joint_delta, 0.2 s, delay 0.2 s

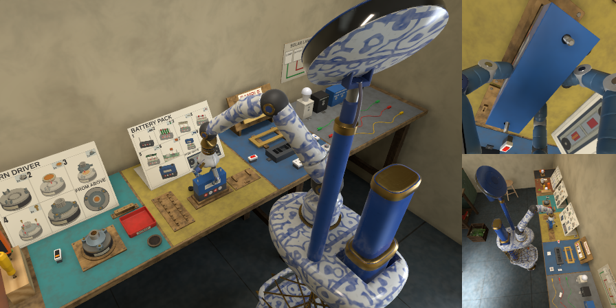R joints -24 36 3 97 -2 45 26, 505 224 97, 3 3 -100, 100 2 3, 51, tips 0 -41 140, 25 17 136, -25 16 135. Torso joints 531. Base. Camera -491 800 1138, 64 -45 -62, -57 -82 0

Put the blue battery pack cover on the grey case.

R500500500500500500500506t500496504i504501505m497502500 B500500500
